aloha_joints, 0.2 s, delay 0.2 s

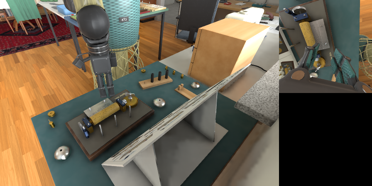R joints 148 3 -4 121 0 -27 101, 624 -263 118, 0 1 -100, -96 28 0, 48. Torso joints 575. Base. Camera 1069 -358 470, -67 35 -65, 47 88 -1
[2.581, 0.046, -0.063, 2.116, 0.009, -0.464, 1.770, 0.43, 0.575, 0.000, 0.000, 0.000]

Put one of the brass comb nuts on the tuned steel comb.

[2.614, 0.169, -0.123, 2.156, -0.195, -0.443, 1.540, 0.43, 0.575, 0.000, 0.000, 0.000]
